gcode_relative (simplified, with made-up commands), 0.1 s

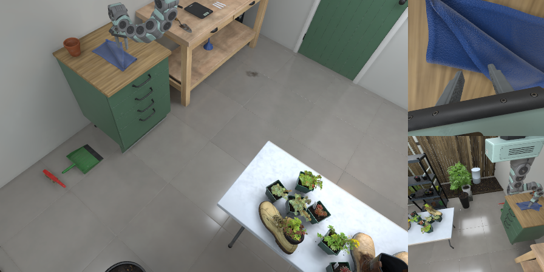R 520 62 969, -1 0 -100, 89 46 -1, 50. Base. Camera -885 1018 2268, 30 -47 -83, -78 -63 7

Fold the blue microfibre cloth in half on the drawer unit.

G91 G1 X19.6 Y-14.7 Z-1.9 A0.3 B-0.2 C-4.7 S50.1
